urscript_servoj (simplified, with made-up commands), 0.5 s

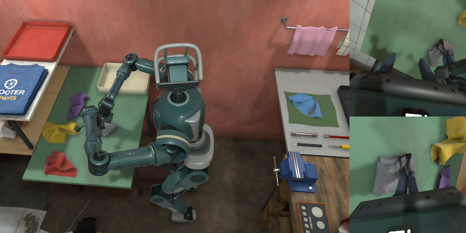R joints 84 30 -99 104 57 -74 -10, 509 -88 858, 42 0 -91, 91 2 42, 6. L joints 106 27 -101 100 103 -84 91, 442 77 973, 0 0 -100, 35 -94 0, 61. Torso joints 362. Base. Camera -42 918 2274, 6 -61 -79, -100 -8 -1
right: servoj([1.4679, 0.5227, -1.7344, 1.8153, 0.9890, -1.2976, -0.1720])
right: rq_move(241)
left: servoj([1.8417, 0.4751, -1.7670, 1.7498, 1.7940, -1.4588, 1.5931])
left: rq_move(114)
set_torso([0.362])
set_base([0.000, 0.000, 0.0000])

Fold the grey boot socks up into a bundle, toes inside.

right: servoj([1.4003, 0.5538, -1.8142, 1.9940, 0.6498, -1.3308, 0.0647])
right: rq_move(252)
